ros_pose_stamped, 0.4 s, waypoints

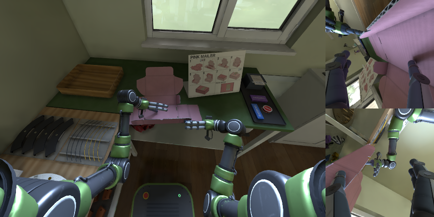R 449 -131 111, 9 99 -5, -63 10 77, 126, tips 0 -86 140, 12 74 147, -12 74 146. L 571 16 77, 4 -89 -46, 44 43 -79, 126, tips 0 75 146, 12 -74 147, -12 -74 147. Base. Head 0 52. Camera 103 -1 687, 62 0 -79, 0 -100 0
right_pose: {position: {x: 0.4494, y: -0.1313, z: 0.1112}, orientation: {x: -0.211, y: 0.693, z: 0.638, w: 0.262}}
right_gripper: {position: 0.1261}
right_thumb: {thumb_x: 0.0000, thumb_y: -0.0863, thumb_z: 0.1399}
right_index: {index_x: 0.0115, index_y: 0.0742, index_z: 0.1465}
right_middle: {middle_x: -0.0115, middle_y: 0.0743, middle_z: 0.1465}
left_pose: {position: {x: 0.5712, y: 0.0159, z: 0.0771}, orientation: {x: 0.184, y: 0.835, z: -0.500, w: 0.135}}
left_gripper: {position: 0.1261}
left_thumb: {thumb_x: 0.0000, thumb_y: 0.0753, thumb_z: 0.1461}
left_index: {index_x: 0.0115, index_y: -0.0741, index_z: 0.1465}
left_middle: {middle_x: -0.0115, middle_y: -0.0741, middle_z: 0.1465}
base: {forward: 0.0000, left: 0.0000, turn_left: 0.000}
head: {pan: 0.001, tilt: 0.909}

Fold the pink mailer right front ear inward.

right_pose: {position: {x: 0.5072, y: -0.1219, z: 0.1048}, orientation: {x: -0.267, y: 0.677, z: 0.658, w: 0.194}}
right_thumb: {thumb_x: 0.0000, thumb_y: -0.0765, thumb_z: 0.1441}
right_index: {index_x: 0.0115, index_y: 0.0736, index_z: 0.1468}
right_middle: {middle_x: -0.0115, middle_y: 0.0736, middle_z: 0.1468}
left_pose: {position: {x: 0.5695, y: 0.0149, z: 0.0642}, orientation: {x: 0.169, y: 0.834, z: -0.511, w: 0.119}}
left_thumb: {thumb_x: 0.0000, thumb_y: 0.0940, thumb_z: 0.1351}
base: {forward: -0.0001, left: -0.0001, turn_left: 0.000}
